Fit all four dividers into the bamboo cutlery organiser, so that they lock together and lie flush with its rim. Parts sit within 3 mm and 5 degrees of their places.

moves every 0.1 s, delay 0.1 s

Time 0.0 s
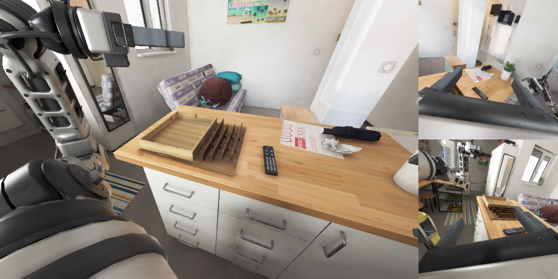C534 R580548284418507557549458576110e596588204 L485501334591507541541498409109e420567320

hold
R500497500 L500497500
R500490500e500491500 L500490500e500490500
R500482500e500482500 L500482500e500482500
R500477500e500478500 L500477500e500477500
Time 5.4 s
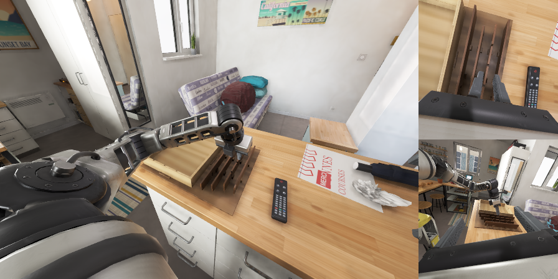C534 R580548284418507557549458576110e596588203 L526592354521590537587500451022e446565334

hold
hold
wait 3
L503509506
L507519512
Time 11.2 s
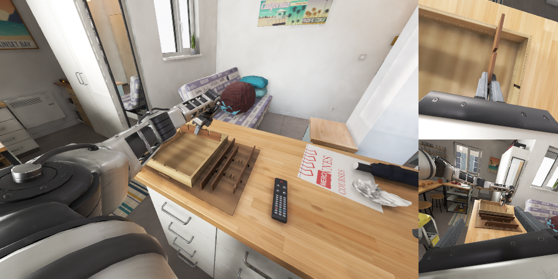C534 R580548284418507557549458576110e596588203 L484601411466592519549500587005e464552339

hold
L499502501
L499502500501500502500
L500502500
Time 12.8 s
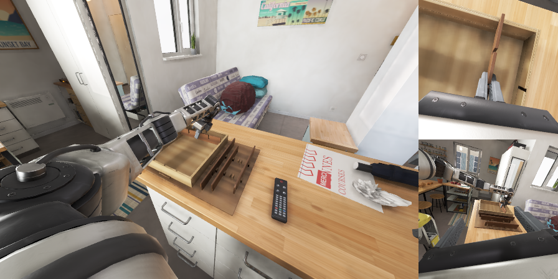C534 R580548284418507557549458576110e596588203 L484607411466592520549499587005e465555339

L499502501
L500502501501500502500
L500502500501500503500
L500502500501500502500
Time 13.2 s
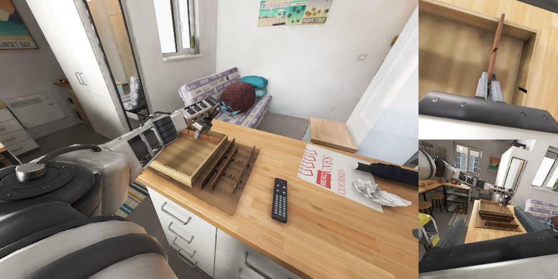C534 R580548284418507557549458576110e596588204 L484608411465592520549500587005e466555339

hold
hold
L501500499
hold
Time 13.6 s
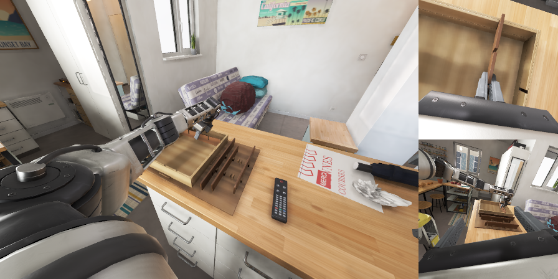C534 R580548284418507557549458576110e596588204 L484608411463591521549500587005e466555339

hold
L500500500
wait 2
L500504500
L500508500
L500510500
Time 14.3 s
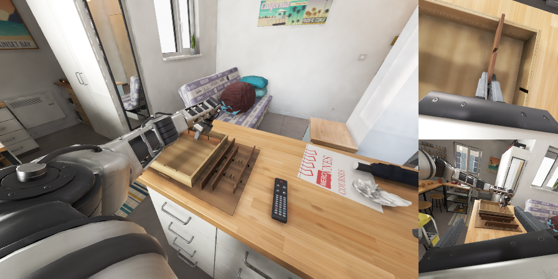C534 R580548284418507557549458576110e596588204 L484609411463591521549500587005e466555339

L500509500
L500507500
L500504500
L500503500
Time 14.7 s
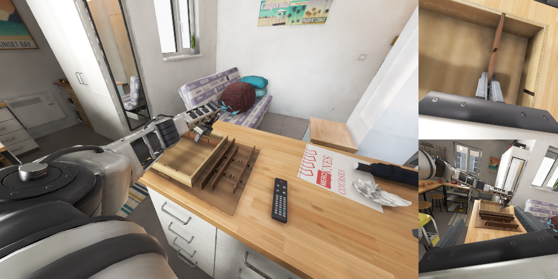C534 R580548284418507557549458576110e596588204 L484613411463590521549500587005e467556338

L500503500500500500516
L500502500
L500501500
hold
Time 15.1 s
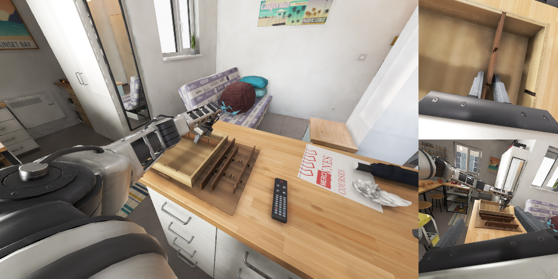C534 R580548284418507557549458576110e596589204 L484613411463590521549500587021e467557338

hold
hold
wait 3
L501489499
L503477498
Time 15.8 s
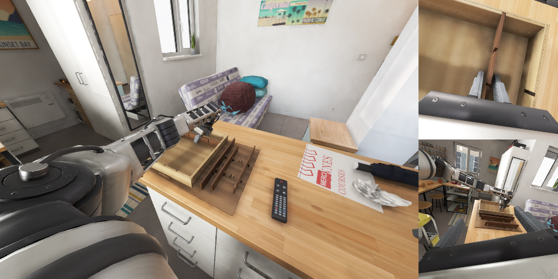C534 R580548284418507557549458576110e596588204 L484613411463590521549500587021e467557338

L505465497499502500500
L507459495497506500500
L508465492492517502500
L509476490487528504500
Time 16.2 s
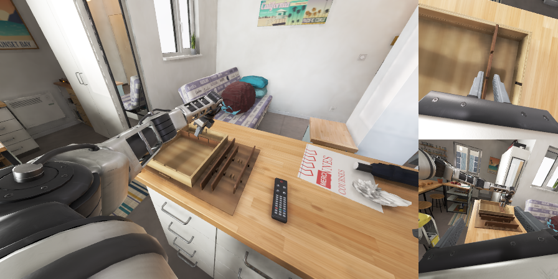C534 R580548284418507557549458576110e596588204 L486599410464591521552501585021e464552340

L509486488485534505500
L509492488485536505500
L509496487484540505500
L510498486483544504500
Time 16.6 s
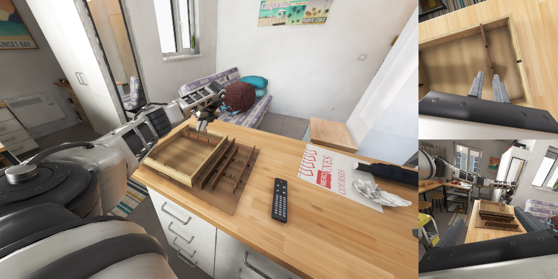C534 R580548284418507557549458576110e596588204 L490592405467593519584520550021e461549340

L510500486483546504500
L510501486484546504500
L509501486484546504500
L509501486485546503500
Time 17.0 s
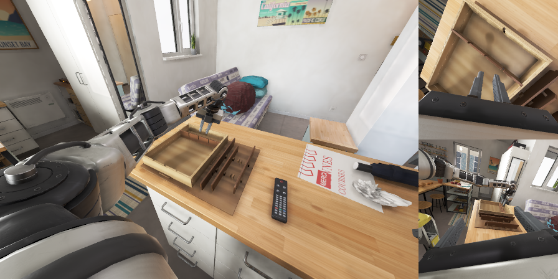C534 R580548284418507557549458576110e596588204 L494592399473595516594530481021e458548340

L510501486486547502500
L510501486487547502500
L510501486487547502500
L510501486488547502500
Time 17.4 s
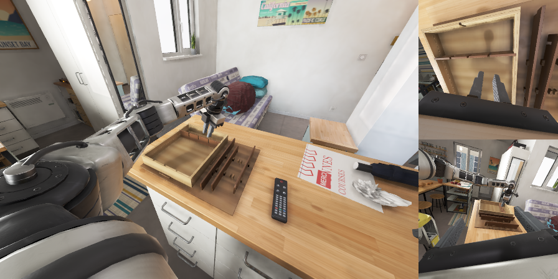C534 R580548284418507557549458576110e596588204 L498592393479597513556523421021e455547340

L509501486489547501500
L510501486489548501500
L510501486490548501500
L510500486491548500500
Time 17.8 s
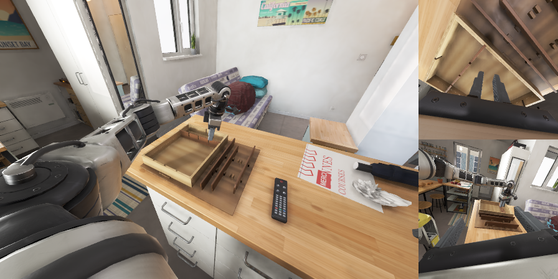C534 R580548284418507557549458576110e596588204 L502592387484598509490508401021e453547340

L509500486491548499500
L509500486492548499500
L510501486493548499500
L510501486494549499500
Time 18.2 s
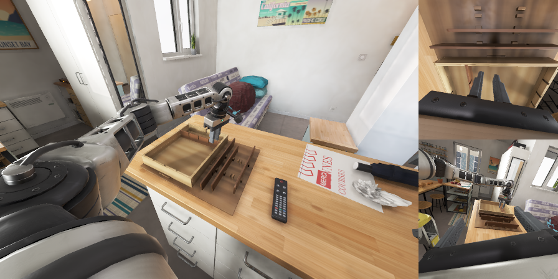C534 R580548284418507557549458576110e596588204 L507593381490599506427497432021e451546340

L510501486494549498500
L510501486495548498500
L509501486496546497500
L508500487497542497500
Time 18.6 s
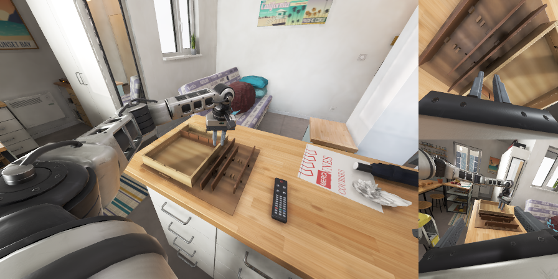C534 R580548284418507557549458576110e596588204 L511593375496600503400496498021e450546340

L506500491498532498500
L504500494499522499500
L503501497499511499500
L501500499
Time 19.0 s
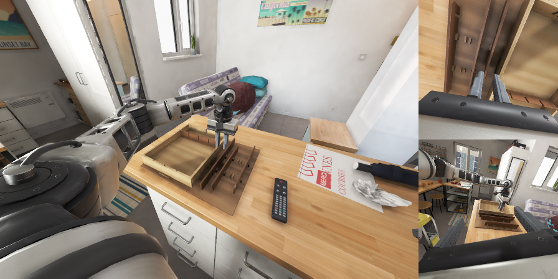C534 R580548284418507557549458576110e596588204 L514593370500600501411500546021e449546340

L500500500
L500500500500500500500
hold
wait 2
L500509500
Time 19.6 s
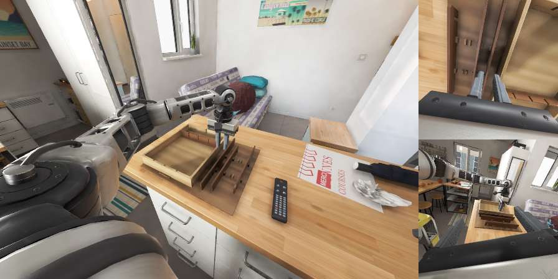C534 R580548284418507557549458576110e596588204 L514593370500600500413500549021e449547340

L500519500
L500527500
L500530500
L500530499
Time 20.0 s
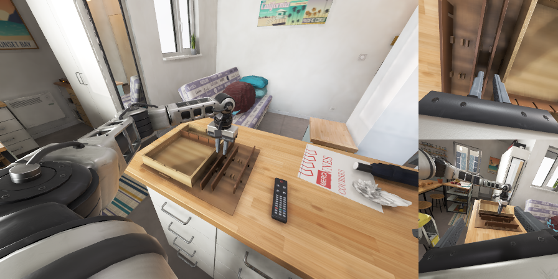C534 R580548284418507557549458576110e596588203 L514600370500600500413500549021e449549339

L499527500
L500523500
L500518500
L500510500
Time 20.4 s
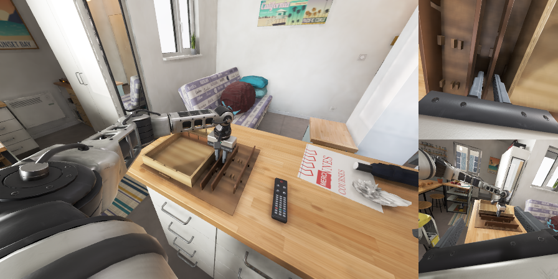C534 R580548284418507557549458576110e596588203 L514613370500600500413500549021e449553338

hold
L500500500
L500500500500500500478
hold
hold
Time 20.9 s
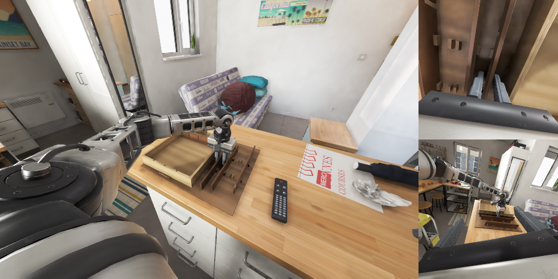C534 R580548284418507557549458576110e596588204 L514615370500600500413500549013e449554338

hold
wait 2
L500491500
L500481500
L500470500
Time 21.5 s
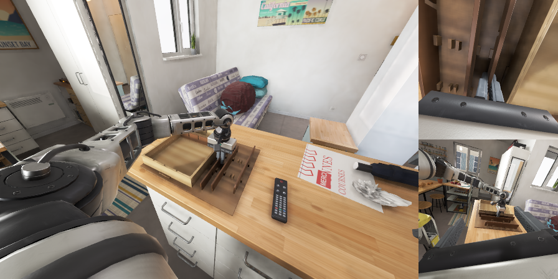C534 R580548284418507557549458576110e596588203 L514613370500600500413500549005e449554338

L499463500500499501500
L496459503500490500500
L492462505500480500500
L487474507500468500500
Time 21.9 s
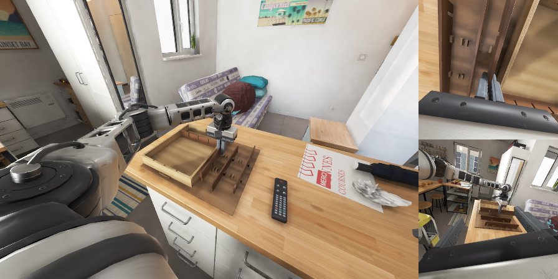C534 R580548284418507557549458576110e596588204 L513598371500600500410500544005e448548339

L483488509499459500500
L480497511499454500500
L479500512500452500500
L480501512500451501500
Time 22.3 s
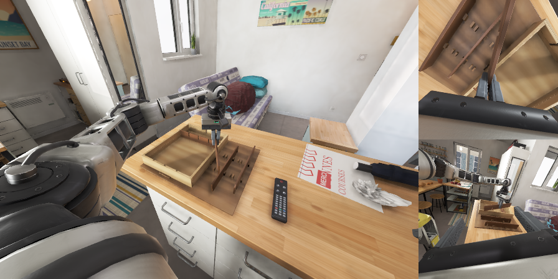C534 R580548284418507557549458576110e596588203 L506591374500600500401500488005e444546339

L480501512500451500500
L480501511500452500500
L479501511500452500500
L480500512500451500500
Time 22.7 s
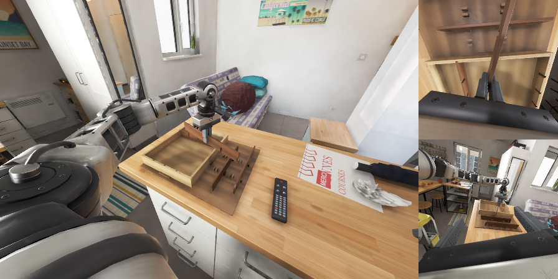C534 R580548284418507557549458576110e596588204 L497592379500600500434500425005e439546337

L480500512501451501500
L480501511500451501500
L480501511500451500500
L480501511500452500500
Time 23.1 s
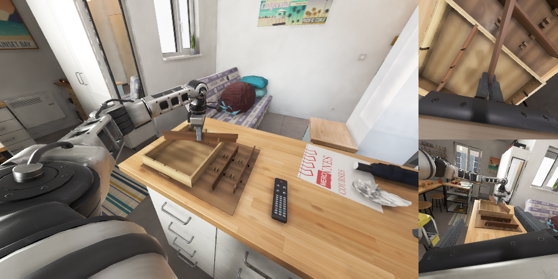C534 R580548284418507557549458576110e596588203 L490592384500600500492500400005e436546336

L481501511501454500500
L483502509501461500500
L486503507500468500500
L489507506500473500500
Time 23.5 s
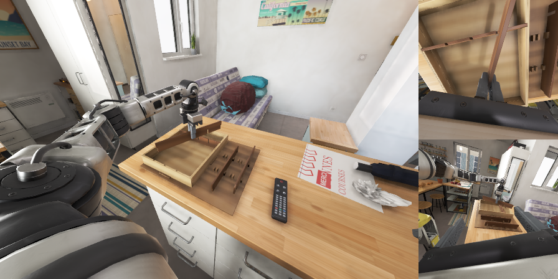C534 R580548284418507557549458576110e596588203 L480593389500600500563500422005e433546335

L490512506500476500500
L493516504500483500500
L496518502500491501500
L499512501
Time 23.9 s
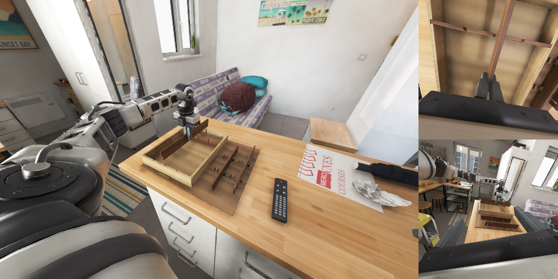C534 R580548284418507557549458576110e596588203 L476597391500600500586500449005e432547334

hold
L501500500500500499500
hold
hold
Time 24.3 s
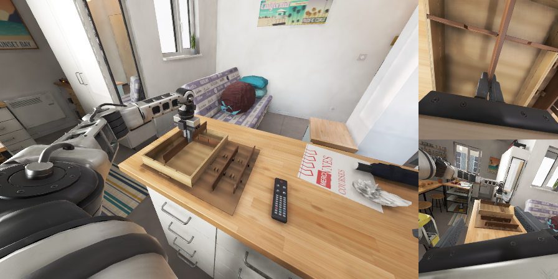C534 R580548284418507557549458576110e596588204 L476601391500600500587500451005e432548334

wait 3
L500500500501500500500
L500501500502500499500
L500503500
L500504500501500499500
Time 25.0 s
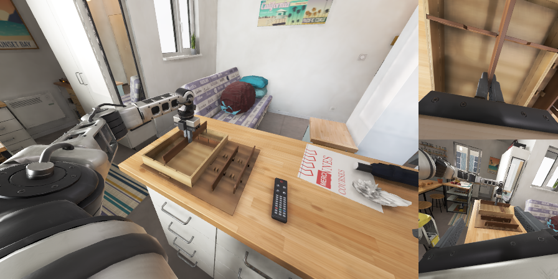C534 R580548284418507557549458576110e596588203 L476601391500600501587500451005e431548334

L500504500
L500503499
L499502499
L499502499
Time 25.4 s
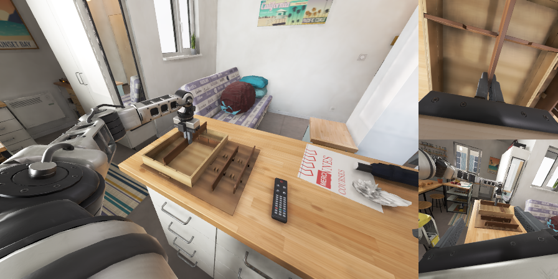C534 R580548284418507557549458576110e596588204 L476603391502600502587500451005e430548333

L500502499499500501500
L500503499498500501500
L500503500498500501500
L500503501
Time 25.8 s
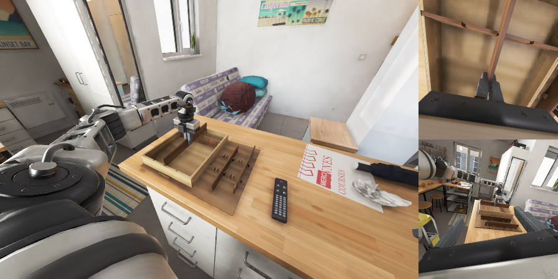C534 R580548284418507557549458576110e596588204 L476604391501600501587500451005e431549334

L501503501
L501504501501500499500
L501504501502500499500
L500504501
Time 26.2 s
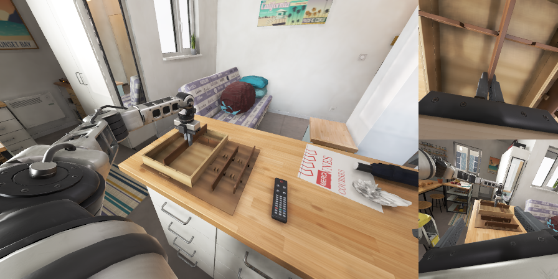C534 R580548284418507557549458576110e596588203 L476605391501600500587500451005e432549334

L500505500
L500505500501500500500
L500504500
hold
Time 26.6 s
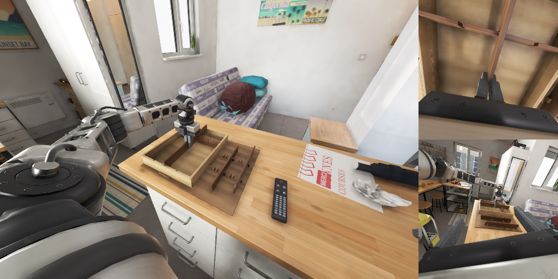C534 R580548284418507557549458576110e596588203 L476607391501600502587500451005e431550333

L499501498
L499501498
L499502499499500500500
L499503499498500501500
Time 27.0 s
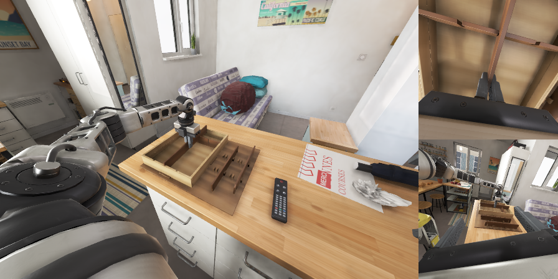C534 R580548284418507557549458576110e596588203 L476608391501600503587500451005e430550333

L500503499498500501500
L500502500
L500500501499500500500
hold
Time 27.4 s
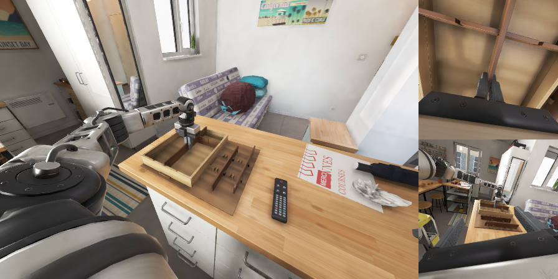C534 R580548284418507557549458576110e596588203 L476609391500600500587500451005e432550334

hold
hold
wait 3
L500504500
L500509500
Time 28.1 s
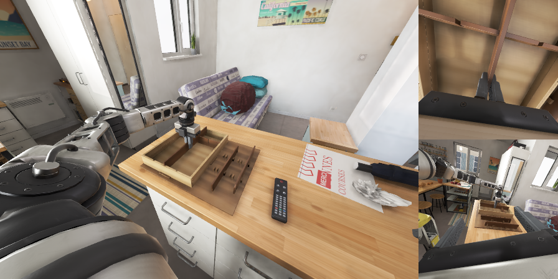C534 R580548284418507557549458576110e596588203 L476609391500600500587500451005e432550334

L500511500
L500509500
L500506500
L500504500
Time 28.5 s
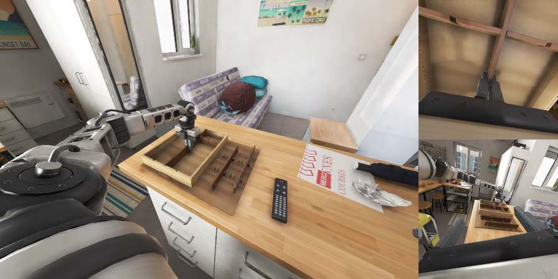C534 R580548284418507557549458576110e596588203 L476613391500600500587500451005e433552334

hold
L500503500500500500517
L500502500
L500501500
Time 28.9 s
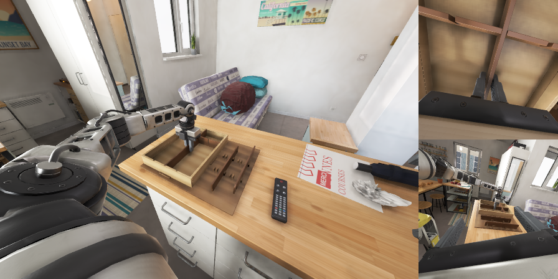C534 R580548284418507557549458576110e596588204 L476614391500600499587500451022e433552334

hold
hold
L500499500
hold
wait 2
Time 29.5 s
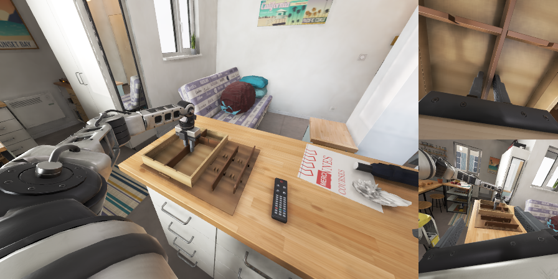C534 R580548284418507557549458576110e596588204 L476614391500600500587500451022e433552334

L500489500
L500477500
L501464500
L503458498501500500500
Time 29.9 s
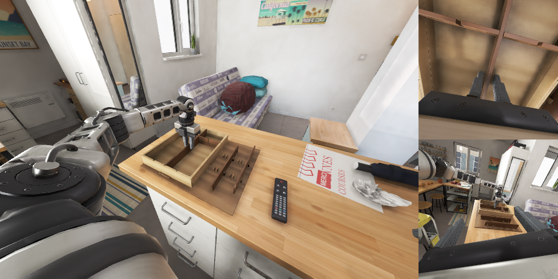C534 R580548284418507557549458576110e596588204 L476607391500600500587500451022e432550334

L514462490504500498500
L526471480507500496500
L538484471511500494500
L547496465513500492500
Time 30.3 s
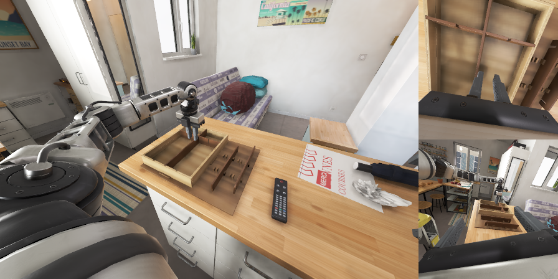C534 R580548284418507557549458576110e596588204 L484592385504600508587500451022e429546333

L551502463514500491500
L551502463514500491500
L549501463513500492500
L545500466512500492500e516508506
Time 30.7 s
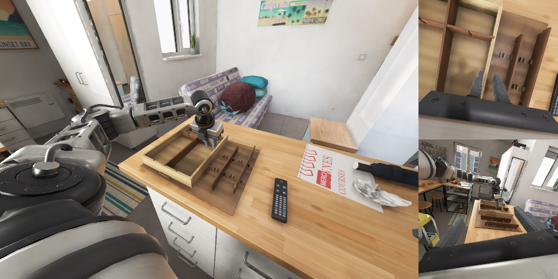C534 R580548284418507557549458576110e596588204 L505592370516594529587500451022e427548332

L534500474509500494500
L522500483506500496500
L511500492503500498500
hold
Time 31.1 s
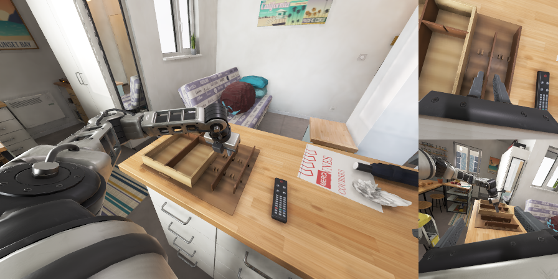C534 R580548284418507557549458576110e596588204 L518592360523589540587500451022e434551334

hold
hold
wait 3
L502510505
L505520510
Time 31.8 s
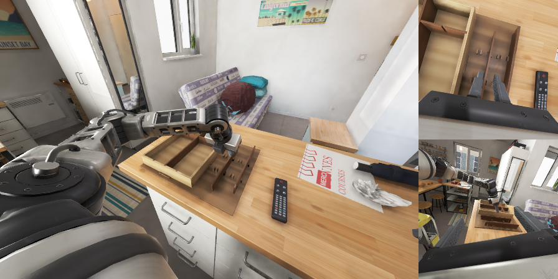C534 R580548284418507557549458576110e596588204 L519592360523588541587499451022e434551335

L507527513
L507529514
L506530512
L506527510
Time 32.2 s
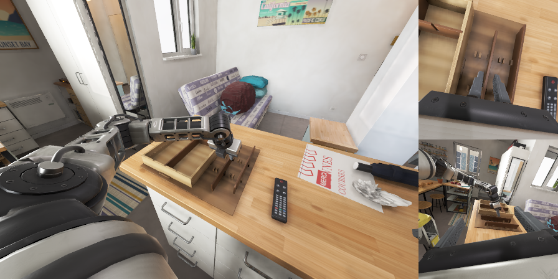C534 R580548284418507557549458576110e596588203 L521602365523588541587500451022e437555334

L505523508
L504519506
L501511503
L500503501
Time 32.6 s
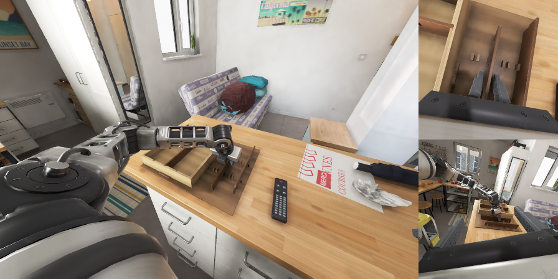C534 R580548284418507557549458576110e596588203 L523613369523588541587500451022e440559334

hold
L500500500500500500478
hold
hold
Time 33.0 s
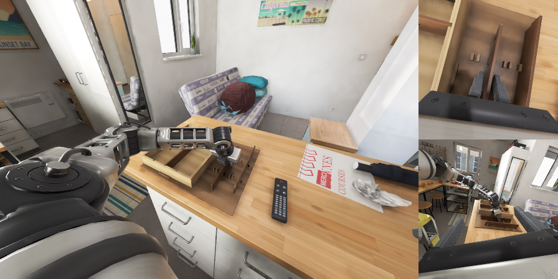C534 R580548284418507557549458576110e596588204 L523614369523588541587500451017e440560334

hold
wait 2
L500491500
L500481500
L500469500
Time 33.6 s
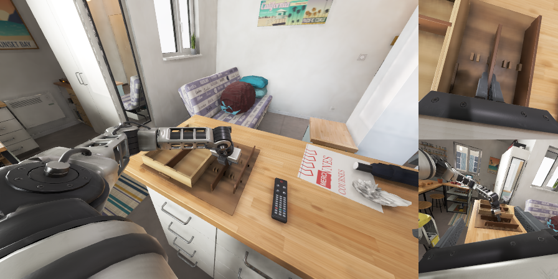C534 R580548284418507557549458576110e596588203 L523613369523588541587500451005e440559334

L499462501
L493458504
L483460507
L465475515
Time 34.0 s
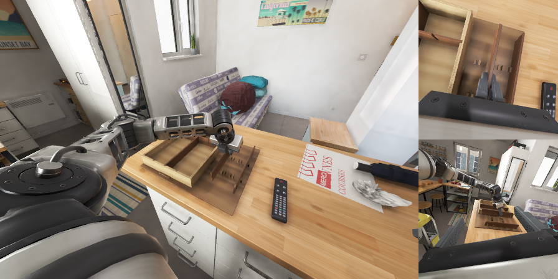C534 R580548284418507557549458576110e596588203 L522597369523588541587500451005e438554335

L450492522
L444502524
L447504523
L459509518
